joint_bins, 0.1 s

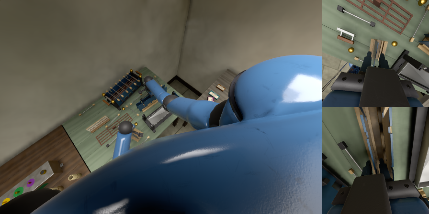R joints -5 33 41 0 -75 82, 602 -165 62, 0 0 -100, -97 -24 0, 25. L joints -31 -15 118 -12 -98 65, 339 110 145, 17 13 -98, 59 -81 -1, 24. Torso joints 826. Base. Camera 86 -26 930, 39 -18 -90, -42 -91 0

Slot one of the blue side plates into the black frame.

128 128 128 128 128 128 0 128 128 128 128 128 128 66 128 128 128 128
